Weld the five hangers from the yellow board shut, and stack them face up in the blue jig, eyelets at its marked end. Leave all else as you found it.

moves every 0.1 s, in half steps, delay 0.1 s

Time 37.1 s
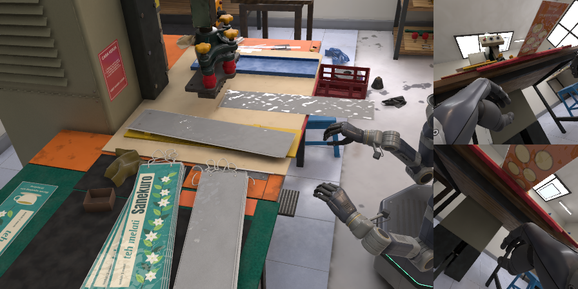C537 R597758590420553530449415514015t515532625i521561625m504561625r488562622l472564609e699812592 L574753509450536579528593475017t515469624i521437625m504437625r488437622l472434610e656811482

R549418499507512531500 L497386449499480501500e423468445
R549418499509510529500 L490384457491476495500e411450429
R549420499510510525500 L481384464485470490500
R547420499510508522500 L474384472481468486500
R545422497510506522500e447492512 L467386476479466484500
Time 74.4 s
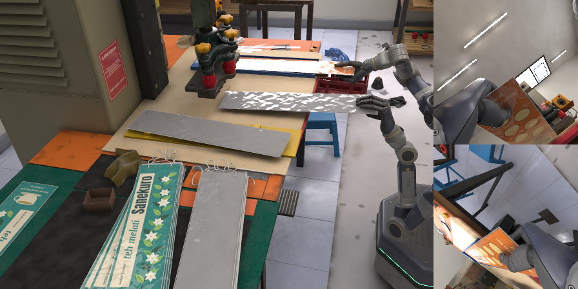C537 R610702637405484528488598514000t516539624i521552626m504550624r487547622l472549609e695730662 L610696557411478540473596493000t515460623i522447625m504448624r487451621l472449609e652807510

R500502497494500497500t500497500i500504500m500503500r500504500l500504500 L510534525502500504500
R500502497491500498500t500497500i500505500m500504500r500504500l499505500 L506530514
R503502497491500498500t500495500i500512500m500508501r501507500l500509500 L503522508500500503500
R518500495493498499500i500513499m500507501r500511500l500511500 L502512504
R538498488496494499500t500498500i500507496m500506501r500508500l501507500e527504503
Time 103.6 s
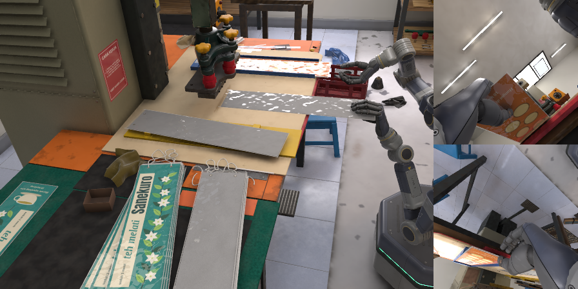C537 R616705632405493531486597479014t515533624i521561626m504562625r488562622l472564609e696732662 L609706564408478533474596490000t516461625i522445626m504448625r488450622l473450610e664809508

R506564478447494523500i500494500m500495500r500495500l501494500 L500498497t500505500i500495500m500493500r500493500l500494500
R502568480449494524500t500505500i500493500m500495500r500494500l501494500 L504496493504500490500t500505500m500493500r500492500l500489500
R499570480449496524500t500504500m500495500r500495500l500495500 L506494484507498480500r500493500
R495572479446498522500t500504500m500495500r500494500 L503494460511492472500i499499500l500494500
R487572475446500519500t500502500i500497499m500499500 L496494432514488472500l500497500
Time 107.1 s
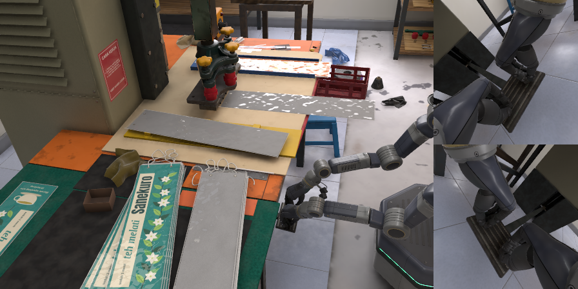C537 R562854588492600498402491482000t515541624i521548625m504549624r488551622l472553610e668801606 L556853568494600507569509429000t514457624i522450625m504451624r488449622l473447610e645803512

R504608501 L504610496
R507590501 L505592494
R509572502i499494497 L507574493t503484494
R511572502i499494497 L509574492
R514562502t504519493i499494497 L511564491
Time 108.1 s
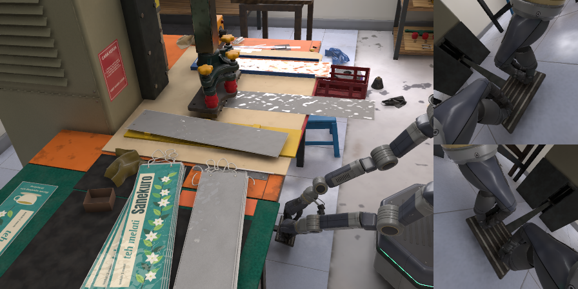C537 R561878589490599499402490483000t513541624i521547624m504547623r488548620l472553610e660798601 L554877568492599508569511429000t513457624i522452624m505451623r488451621l473447610e638800513

hold
hold
R516534501 L514540491
hold
Rt504519493i499494497
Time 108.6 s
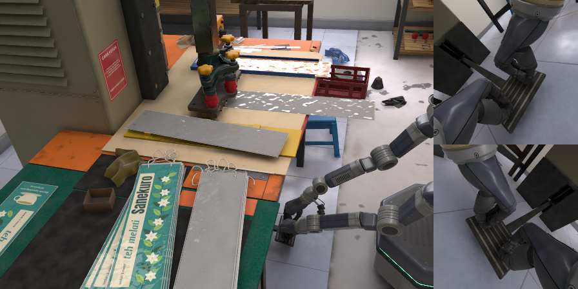C537 R561878589490600499402490483000t513541624i521547624m504548623r488548621l472553610e660798601 L554877568492599508569511429000t513457624i522452624m505451623r488451621l473447610e638800513

hold
hold
hold
Rt504520492i499493497
hold
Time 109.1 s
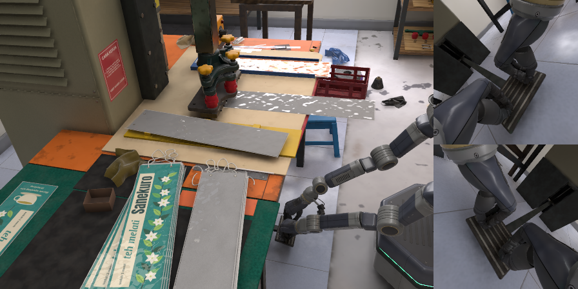C537 R561878589490600499402490483000t513541624i520547624m504548623r488548621l472553610e660798601 L554877568492599508569511429000t513457624i522452624m505451623r488451621l473447610e638800513

hold
hold
hold
hold
hold
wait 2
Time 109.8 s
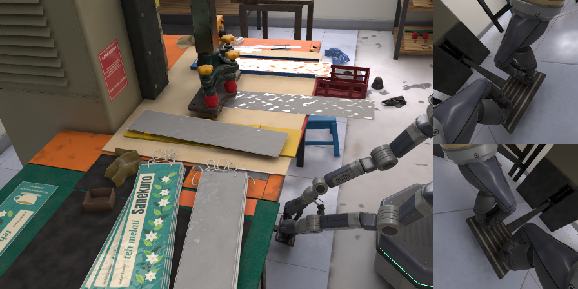C537 R561878589490599499402490483000t513541624i520547624m504548623r488548621l472553610e660798601 L554877568492599508569511429000t513457624i522452624m505451623r488451621l473447610e638800513

hold
hold
hold
R516530501 L514536491
R516512501 L514518491
R516488501 L512494489e523512502
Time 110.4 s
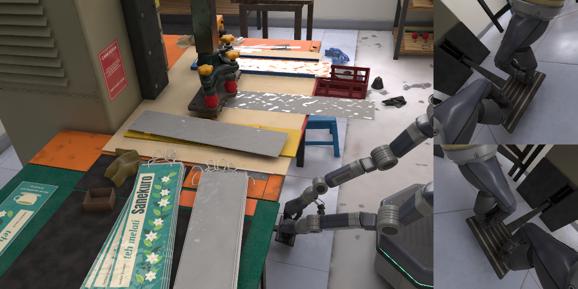C537 R561878589490599499402490483000t513541624i520547624m504548623r488548621l472553610e661798601 L554877568492599508569511429000t513457624i522452624m505451623r488451621l473447610e638800513

R513456501e532516521 L511462491
R511430502 L509434492
R509414502 L505418494
R504394501 L503398497
R501390501 L501394496i498508497
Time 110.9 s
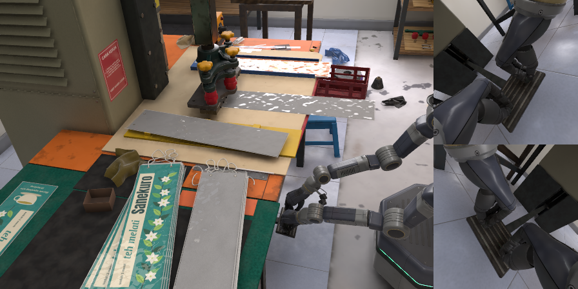C537 R562859588491600498402491482000t513543623i520548625m504549624r488550622l472553610e668802606 L556859568494600507569510429000t514456624i522451625m505450624r488449621l473447610e645804513

R501392501i500491496 L501396496
R503394503m501497499 L503396497
R506394503500500500500t505517493i500491496 L504396493500500500500
R523402502502506513500t504511496i500498499m501500499r500503500l500502500 L516400464513502509500t503492496i499506497m500501499r500497500l500497500
R541408502503512527500t503500499i500505500m500506500r500508500l500505500 L529404429532506521500t502504500i500497499m500494500r500492500l500495500
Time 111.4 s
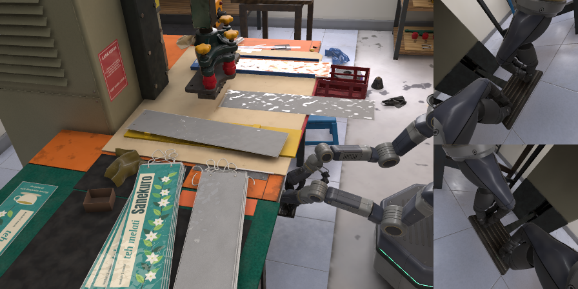C537 R562829589491600498402490483000t513543623i521549625m504550624r488550622l472553610e666800609 L556828567493599508569510428000t514454623i521448626m504449624r488449622l473447610e644802515

R550406501503516535500t502491501i500511501m500507501l500508500 L535402413541508526500t501513501i500491500m500489501r500490500l500493500
R551408503504516538500t502489501i500510500m500508501r500508500 L535404410543506527500t501514501i500489500r500490500l499491500
R551410503505516537500i500509500m500507501r500505500l500506500 L535406410543506527500t501511501l500492500
R550410504503516535500i500504500 L533406409543508527500i500496500
R550410501503516535500r500502500 L535406410543508527500
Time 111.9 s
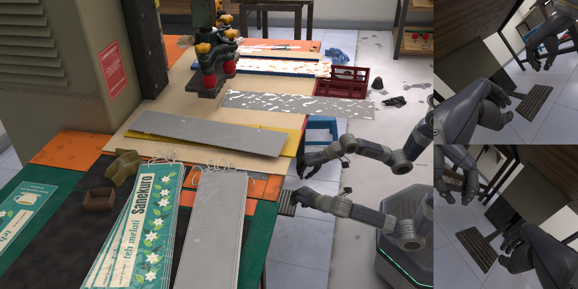C537 R574803589461592505408461495010t515534624i521560626m504559625r488560622l472561610e682808603 L564802546473586543558550436014t515468624i521438626m504438625r488438621l472437610e656810501

R550412501503516535500 L533408412543506527500
R550414501503516535500 L532406413540506527500
R548414500503516535500 L529404416537504525500e486498504
R548416500503516535500 L525402418534502522500e471494509
R548416500503516535500 L521400422530500521500e458490508
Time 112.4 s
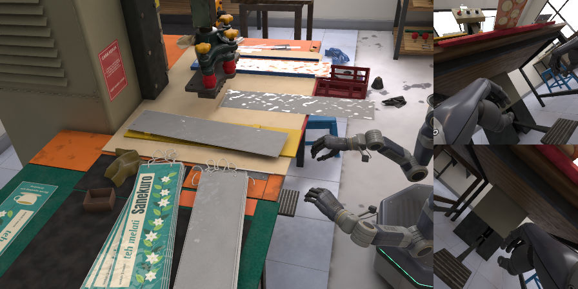C537 R586778590434573515427432507014t515533624i521561626m504562625r488562622l472564610e695812595 L571775523458555572538583459017t515469624i521437626m504438625r488437621l473435610e658811497

R548416500505516534500 L518396425524496518500
R547416502505514534500 L513394431518492513500
R548418500506514532500 L508390437512488508500
R548418500506514532500 L501386442504484504500
R548418500507514531500 L493382451494476497500
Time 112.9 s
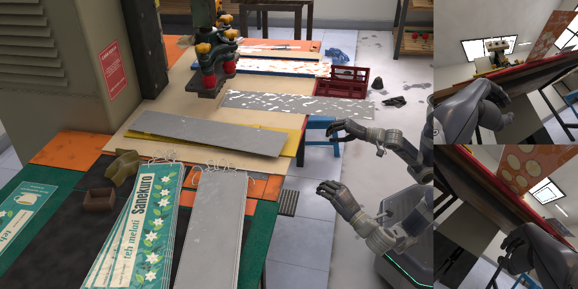C537 R599754590417548528454412512014t515533624i521561626m504562625r488562622l472564610e701812592 L574745504447533578526594478017t515469624i521437626m504438625r488437621l473435610e641806498

R548418497509514529500 L486378458487470491500
R549416499507512528500 L475378465481466486500
R549418499510510525500e453494517 L466378472476464484500e389372444
R547420496511510523500 L457386483478466486500
R542420498510510522500 L449402492481470486500
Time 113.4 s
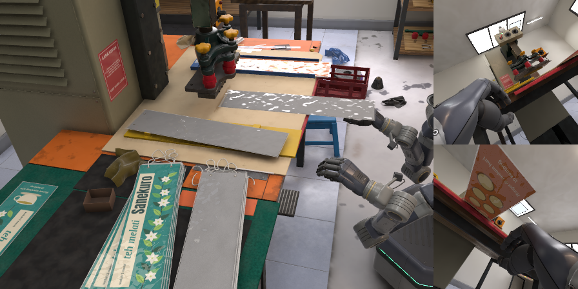C537 R611732590411524540478403510014t515533624i521561626m504562625r488562622l472564610e693812594 L569715492433546559539589475017t515469624i521437626m504438625r488437621l473435610e608779486

R532422494508506521500 L438428504487476488500
R522426493508502518500 L430450515491482492500
R514438494508502512500 L422468524494488495500
R508454494505502510500 L422480530497494497500
R504476496 L435490528499496499500
